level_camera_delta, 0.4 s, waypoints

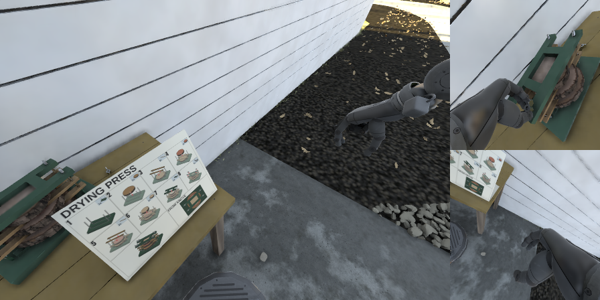R 354 348 342, 13 98 -17, -59 21 78, 54, tips 15 12 124, 24 81 126, 6 81 126, -10 40 66, -21 39 60. L -677 484 132, -1 100 0, 59 1 -81, 9, tips 15 -33 125, 24 -57 125, 7 -56 126, -10 -42 56, -22 -42 51. Base. Camera 685, 0 73 68, 100 0 0

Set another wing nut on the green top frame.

R500500500t500500500i500500500m500500500l500500500 L501506499500529500491t500484495i499507498m499509495r500500500l501501500 B500500500
